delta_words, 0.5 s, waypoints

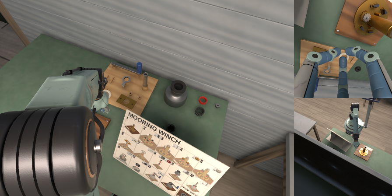R -184 671 345, -11 99 12, -85 -16 51, 12, tips 0 -13 147, 13 7 147, -13 7 147. Base. Camera 867, 3 86 51, 100 -4 0

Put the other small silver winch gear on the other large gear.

R right 106 up 46 away 44 tipaway 2 cw 8 tipright 4 close 12t500509499i491495498m508495498 B500500500
